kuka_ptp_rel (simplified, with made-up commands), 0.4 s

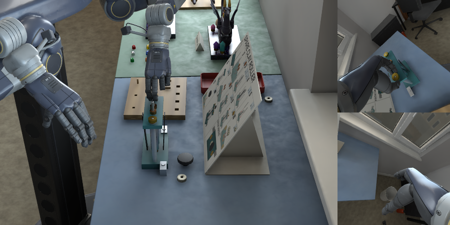R joints 93 93 -41 91 95 -102 1, 361 -471 386, 0 0 -100, 100 0 0, 96, tips 15 -12 123, 21 106 124, 4 106 125, -13 107 122, -28 104 102. L joints 43 101 -88 130 85 -50 24, 307 17 183, 0 1 -100, -37 93 1, 25, tips 16 -27 124, 23 -67 125, 6 -67 125, -10 -41 59, -22 -40 53. Torso joints 547. Base. Camera 1014 -1256 1100, -38 73 -56, 90 44 -3

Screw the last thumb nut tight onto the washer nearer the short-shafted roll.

R: PTP_REL {A1 0.04, A2 0.02, A3 0.06, A4 -0.11, A5 0.04, A6 -0.05, A7 -0.10}
L: PTP_REL {A1 -15.62, A2 -0.69, A3 1.78, A4 5.44, A5 -19.84, A6 -28.19, A7 54.44}
L: GRIP(26.0)
L: SET_ring({ring_x 0.1, ring_y 0.6, ring_z 1.6})
L: SET_little({little_x -0.2, little_y 0.1, little_z 1.5})
